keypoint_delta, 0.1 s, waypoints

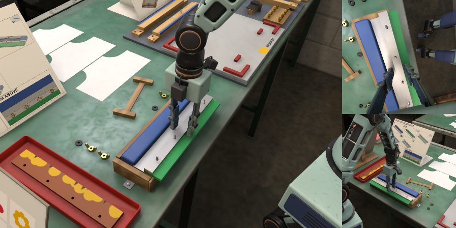R 64 621 588, 0 100 -1, 85 -1 -53, 37. Base. Camera 1520, 4 70 71, 100 -5 0

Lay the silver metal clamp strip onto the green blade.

R500495500496500502504500498 B500500500
